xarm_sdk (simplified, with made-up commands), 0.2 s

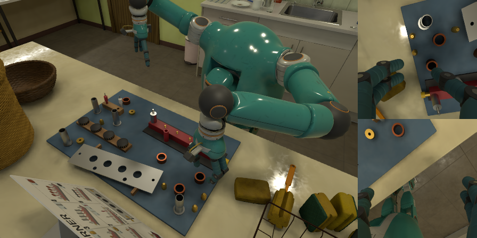R 322 -312 212, 0 0 -100, -32 -95 0, 126, tips 0 -75 146, 12 74 147, -12 74 147. L 530 277 168, 0 1 -100, 0 -100 -1, 40, tips 0 29 145, 12 -28 147, -12 -28 147. Base. Camera 833 493 683, -50 -54 -67, -75 66 2
right.set_servo_cartesian([322.4, -312.0, 212.1, 179.8, 0.1, -18.9])
right.set_gripper_position(850)
right.move_thumb(0.0, -74.9, 145.6)
right.move_index(11.5, 73.6, 146.7)
right.move_middle(-11.5, 73.6, 146.7)
left.set_servo_cartesian([530.1, 277.0, 167.8, -179.5, -0.2, 0.1])
left.set_gripper_position(269)
left.move_thumb(0.0, 29.2, 145.5)
left.move_index(11.5, -27.8, 146.6)
left.move_middle(-11.5, -27.8, 146.6)
base.move(0.0, 0.0, 0.0)

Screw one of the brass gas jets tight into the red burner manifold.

right.set_gripper_position(745)
right.move_thumb(0.0, -62.9, 145.6)
right.move_index(11.5, 61.6, 146.7)
right.move_middle(-11.5, 61.6, 146.7)
left.set_servo_cartesian([543.2, 281.0, 169.8, -179.5, -0.2, 0.1])
left.set_gripper_position(203)
left.move_thumb(0.0, 24.2, 145.5)
left.move_index(11.5, -22.8, 146.6)
left.move_middle(-11.5, -22.8, 146.6)
base.move(-0.2, 0.0, 0.0)
